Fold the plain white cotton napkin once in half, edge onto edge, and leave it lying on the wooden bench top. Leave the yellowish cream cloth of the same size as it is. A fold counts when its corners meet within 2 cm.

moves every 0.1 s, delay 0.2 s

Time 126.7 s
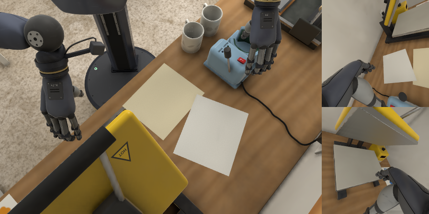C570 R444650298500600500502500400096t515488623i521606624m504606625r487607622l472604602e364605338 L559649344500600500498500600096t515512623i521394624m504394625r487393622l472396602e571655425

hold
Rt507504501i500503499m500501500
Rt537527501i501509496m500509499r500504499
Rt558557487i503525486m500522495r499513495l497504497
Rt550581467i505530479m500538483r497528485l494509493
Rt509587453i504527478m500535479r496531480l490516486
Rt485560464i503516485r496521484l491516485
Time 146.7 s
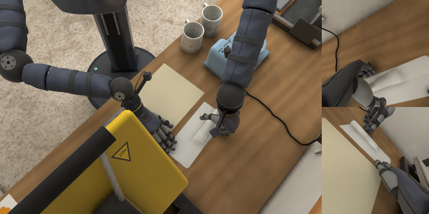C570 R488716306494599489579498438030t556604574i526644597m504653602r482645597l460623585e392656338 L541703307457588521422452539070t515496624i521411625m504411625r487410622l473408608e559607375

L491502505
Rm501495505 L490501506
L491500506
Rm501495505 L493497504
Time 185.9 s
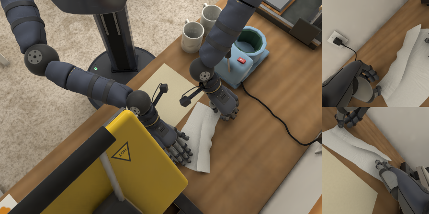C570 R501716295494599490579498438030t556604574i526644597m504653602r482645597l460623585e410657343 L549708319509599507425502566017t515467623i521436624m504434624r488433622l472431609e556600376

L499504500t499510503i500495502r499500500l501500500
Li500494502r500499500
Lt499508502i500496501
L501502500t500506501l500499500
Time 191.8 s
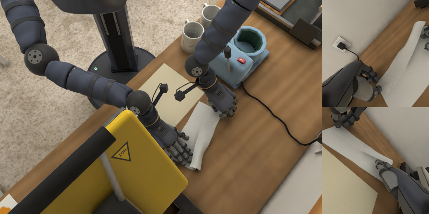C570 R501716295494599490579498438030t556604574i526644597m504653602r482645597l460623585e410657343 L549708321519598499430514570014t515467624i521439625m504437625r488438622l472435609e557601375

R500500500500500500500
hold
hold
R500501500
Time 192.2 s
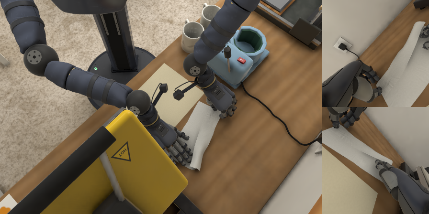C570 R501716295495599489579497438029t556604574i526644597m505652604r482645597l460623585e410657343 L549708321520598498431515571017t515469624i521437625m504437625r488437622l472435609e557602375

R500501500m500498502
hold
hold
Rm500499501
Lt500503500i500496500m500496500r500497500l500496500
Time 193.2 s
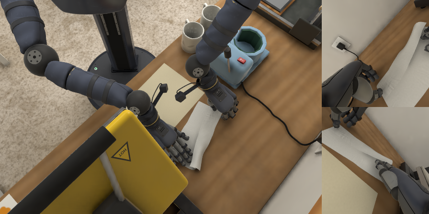C570 R501716295494599489579498439029t556604574i526644597m505652603r482645597l460623585e410657343 L549708320516599502430510570026t515474624i521433625m504433625r488432622l472430609e556600376

L500503499501500501500
Rm500499501 L500503500
Rm500499500 L500503500
hold
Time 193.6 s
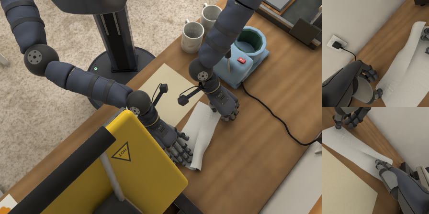C570 R501716295494599489579498438030t556604574i526644597m504654602r482645597l460623585e410657343 L549708319512599506429505570027t515474624i521433625m504432625r488432622l472430609e556600375

Rm500499501 L500501500
Rm500499501
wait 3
L499501501t500498500i500502500m500503500r500503500l500503500
L497501502499500499500t500495500i500505500m500505500r500505500l500505500
L497501503m500505500r500505500l500505500
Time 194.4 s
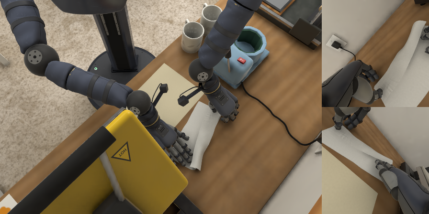C570 R501716295494599489579498438030t556604574i526644597m504653602r482645597l460623585e410657343 L549709319512599506429504570027t515474624i521433625m504432625r488432622l472430609e556600375

Rm500500501 L498500503498500499500t500496500i500504500
L499500502498500498500t501493498i500504499m500502499r500506500l500505500
L499500501497501497500t502483495i500509497m500505498r500506500l500505500
L498500501494502494500t502479492i500512496m500507497l500505500
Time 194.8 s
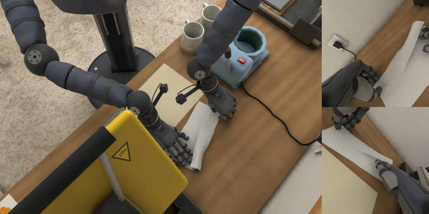C570 R501716295494599489579498438030t556604574i526644597m504654602r482645597l460623585e410657343 L548709320514599504429507570016t515468624i521438625m504438625r488437622l472436609e556601375

L497498502492502492500t501486495i500508497m500505498
L496495503t500497499i500502499m500502500r500502500l501502500
Rm500499500 L496493503500499501500t500503502i500501500m500499501r500502500l501502500
L496494504504499504500t500505503i500500501m500499502r500502500e499490505
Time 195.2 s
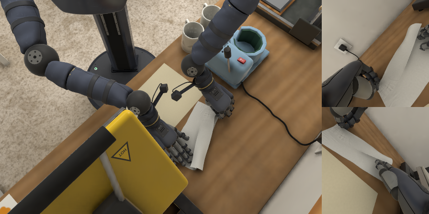C570 R501716295494599489579498438030t556604574i526644597m504654602r482645597l460623585e410657343 L548709320522597496432519571000t516453619i521445623m504444623r488443622l472441609e556603374

L496494505506499505500t500506503m500499501r500502500l500502500
L496495504508499507500t500505502r500502500l500502500
L496497504509498509500r500502500l500502500
Rm500499501 L497500502509498509500t500503501i500499501m500500501r500502500
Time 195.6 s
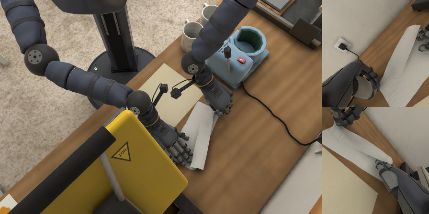C570 R501716295494599489579498438030t556604574i526644597m504653601r482645597l460623585e410657343 L546706322516599502430510570001t515459622i521444624m504443624r488445622l473443609e556599375

L497502501507499507500
L498504501501500501500t500502501l500501500
L499506501496501497500m500501500r500501500
Rm500500501 L499504501496501497500l500501500
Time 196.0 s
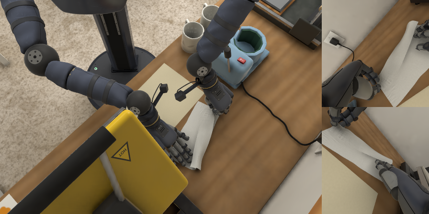C570 R501716295494599490579498438030t556604574i526644597m504653602r482645597l460623585e410657343 L544706324505599513428495569004t515462623i521443625m504443625r488448622l473445609e556597378

Li500501500l500501500
hold
Lr500501500
Lm500501500
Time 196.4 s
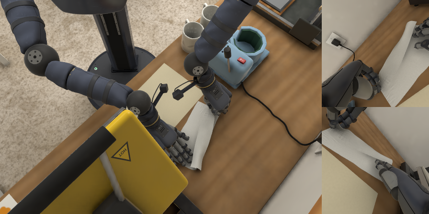C570 R501716295494599489579498438030t556604574i526644597m504654602r482645597l460623585e410657343 L544707324509599509429500570005t515463624i521444625m504444625r488448622l472446609e556598377

Lt500497500i500501500
Lt501493498i500504499m500502499l500501500
Rm500499501 Lt501489497i499506498m500503499
Lt501491497m500503499r500501500l500501500
L500496500499500500500
L498485499494502499500i500506498m500502500l500501500
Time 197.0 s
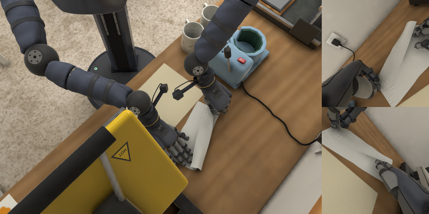C570 R501716295494599489579498439030t556604574i526644597m504654602r482645597l460623585e410657343 L544708324509599509429500570000t516459623i521445625m504446624r488449622l472447609e556598377

L496474498490503499500t501492497e507491519
L493472496489504499500r500501500e506491519
L491477495490503499500e505495514
L494487496494502499500e503498507
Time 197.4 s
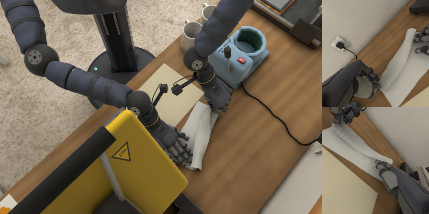C570 R501716295494599489579498439030t556604574i526644597m504654602r482645597l460623585e410657343 L543702323510600501430506571000t515459623i521445625m504448624r488450622l472448609e558596382

Le501499502
hold
hold
hold
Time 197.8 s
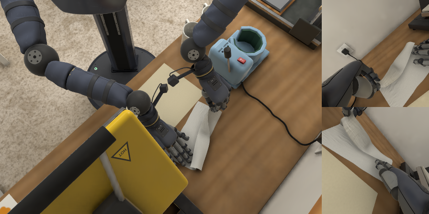C570 R501716295494599489579498438030t556604574i526644597m504653602r482645597l460623585e410657343 L541695321511599491433514573000t515458623i521445625m504449624r488451622l472448609e559595385

Rm501499501
L495500501498500500500
L485500501493501500500
L478503504490503501500
L477511511492503503500
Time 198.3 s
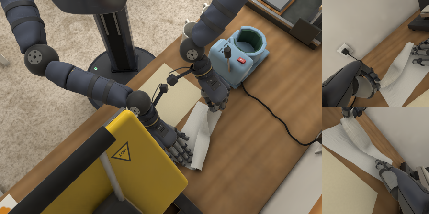C570 R501716295494599489579498438030t556604574i526644597m504653602r482645597l460623585e410657343 L539695321511599488433516572000t515458623i521445625m504449624r488451622l472448609e559595385

L481517516494503505500e507519497
Rm500499501 L487520519495503506500e510521503
L493519518497503505500e510521506
L498516514e508516504
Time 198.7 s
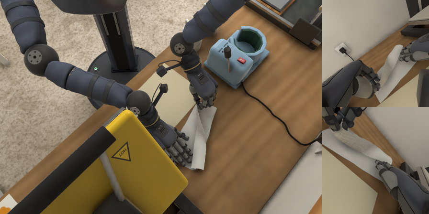C570 R501716295494599489579498438030t556604574i526644597m505653602r482645597l460623585e410657343 L530700325506597477435521573000t515458623i521445625m504449624r488451622l472448609e562603383

L504512509e505510504
L511509503e506505509
L512506500e506505511
L507503499e503501505
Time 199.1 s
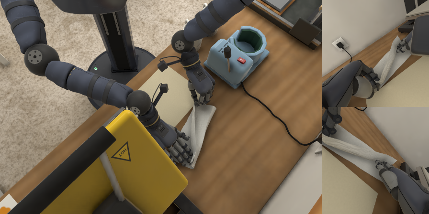C570 R501716295494599489579498438030t556604574i526644597m504653602r482645597l460623585e410657343 L530707330502597475436521574000t515458623i521445625m504449624r488451622l472448609e565609385

L503501500e500500501
Le500499500
Rm500499501
hold
